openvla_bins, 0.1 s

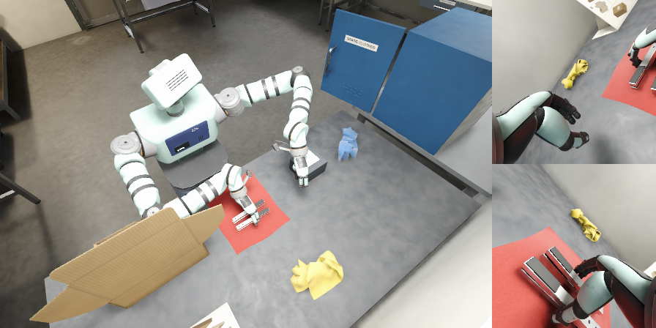R 20 206 986, 7 61 79, 53 64 -55, 64, tips 12 1 105, 18 77 106, 3 78 106. L 206 67 955, 7 61 79, -28 -75 60, 24, tips 12 -21 104, 18 -57 105, 4 -57 105. Base. Camera 925, -7 -60 -79

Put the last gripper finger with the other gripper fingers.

128 128 128 128 128 128 192 128 129 128 128 126 128 128 127 128 128 128 128 128 128 128 77 128 128 128 128 128 128 128 128 128 128 128 128
